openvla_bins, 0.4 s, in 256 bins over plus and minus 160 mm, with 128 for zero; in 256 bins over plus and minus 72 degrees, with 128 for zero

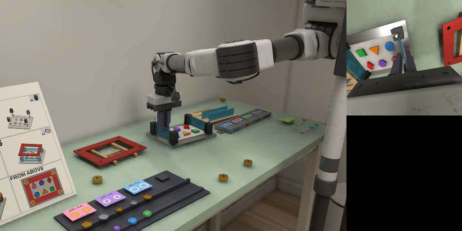R -32 42 1292, -3 95 32, -79 17 -59, 12. Base. Camera 499, 3 -95 -32

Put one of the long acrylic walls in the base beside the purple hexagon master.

128 120 125 128 128 128 32 128 128 128
